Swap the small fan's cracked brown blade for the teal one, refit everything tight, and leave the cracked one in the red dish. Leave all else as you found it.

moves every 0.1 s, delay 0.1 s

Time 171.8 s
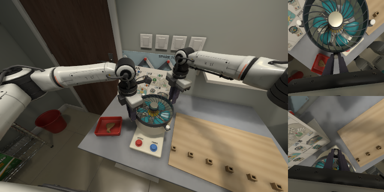C542 R541605352500600501545500411016e580529288 L484605323500600501557501418017e411542308 E510542

R500517500 L500516500
hold
hold
hold
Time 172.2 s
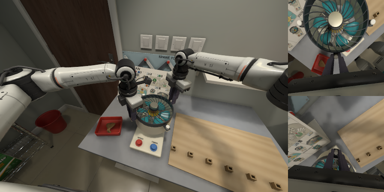C542 R541605353500600502545501410016e580530289 L484605324500600502557501418017e411543309 E510542

hold
R500508500 L500508499
R500501500 L500501499
R500499500 L500498499
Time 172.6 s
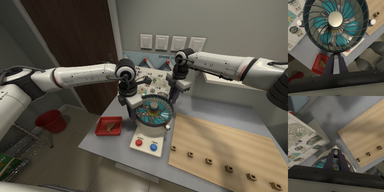C542 R541605352500600501545501411016e580530289 L484605324500600502557501418017e410543309 E510542

R500497500 L500497500
hold
hold
hold
R500497500500500500518 L500497499500500500518
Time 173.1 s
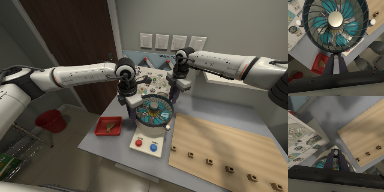C542 R541604351500600500545500411016e580529287 L484605323500600500557500418017e410542308 E510542

hold
hold
hold
hold
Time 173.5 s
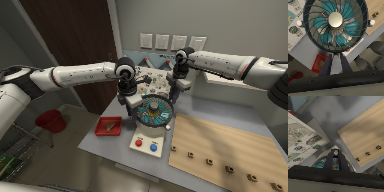C542 R541604352500600500545500411029e580529288 L484604323500600501557500418035e410542308 E510542

hold
R500499499 L499498500
R501493498500499500500 L499493500500499500500
R504484493500498500540 L495487500500496500540
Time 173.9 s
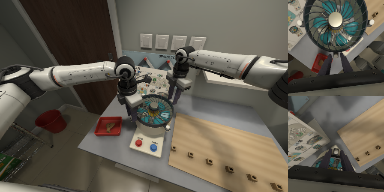C542 R541603351500600500545500411034e580529288 L484603323500600500557500418035e410542308 E510542

R510478484500495500540 L490484500500492500540
R516475475500492500540 L484485500500488500540
R521475467500489500540 L479489499500484500540
R523476462499488500540e538481474 L476492499500482500540
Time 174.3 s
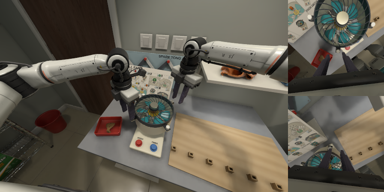C542 R546593343500600501553501415047e588523284 L478597323500600500568500427063e407539306 E510542

R524477461499487500540e535483473 L475493499499482500540
R525481460499487500540e535491471 L476493500499482500536
R525487459499487500531e534497470 L476492500500482500500
R526494458498487500500e533500468 L476492500500481501500
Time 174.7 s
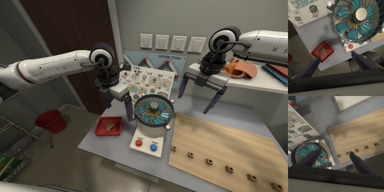C542 R557584326500600501569501427126e605517271 L468594323501600500586499449128e397538301 E510542

R527500457498488500500 L475492500500481501500
R527504457499488500500 L475493500500482500500
R526505458499488500500 L476493500500482500500
R521505465499490499500 L476492499499482500500
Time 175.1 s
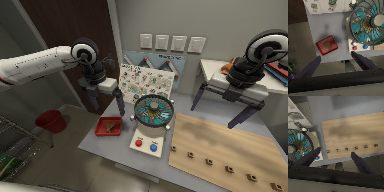C542 R568584307499600501581501442128e620519255 L456590323501600501597500476128e389537295 E510542

R514504476499493499500 L476492499499482500500
R508502487499496500500 L476493500500482501500
L477493500500483501500
L481494500500485500500
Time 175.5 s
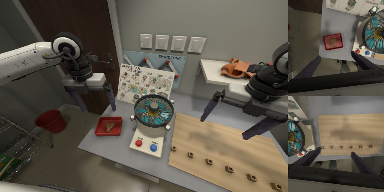C542 R574585298500600501586501449128e627522245 L446587322500600500600500503128e382536289 E510542

L486496500500490500500
L492498500500495500500
hold
hold
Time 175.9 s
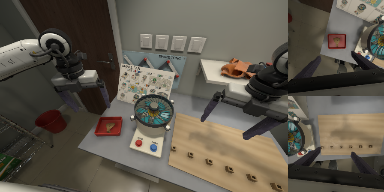C542 R574585298500600501586500449128e627522245 L441585322501600500599499517128e378536284 E510542

hold
hold
hold
hold
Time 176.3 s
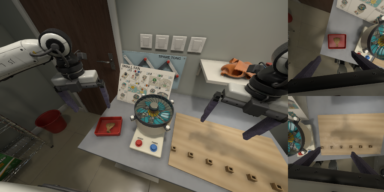C542 R574585298500600500586500449128e627522245 L441585322501600500599499517128e378536284 E510542

hold
hold
hold
hold
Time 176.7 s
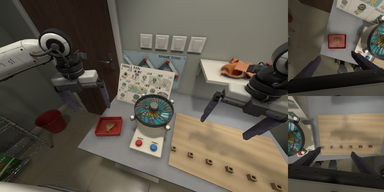C542 R574585298500600500586500449128e627522245 L441585322500600500599499517128e378536284 E510542

done
